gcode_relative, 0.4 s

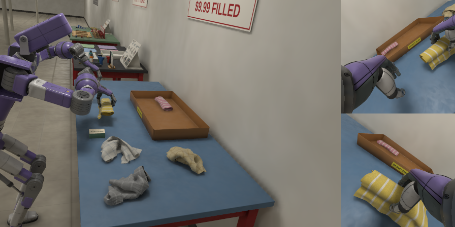R 518 3 88, 6 3 -100, 100 2 6, 49, tips 16 15 124, 21 80 125, 4 78 125, -13 76 122. L 456 245 162, -1 -7 -100, -99 13 0, 39, tips 15 -20 124, 21 -74 125, 4 -74 125, -13 -74 122. Base. Camera 329 -1541 694, 34 86 -37, 94 -32 12

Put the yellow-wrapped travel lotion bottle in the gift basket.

T1 G91 G1 X27.5 Y-10.2 Z37.7 A0.0 B-4.1 C-0.6 S34.5
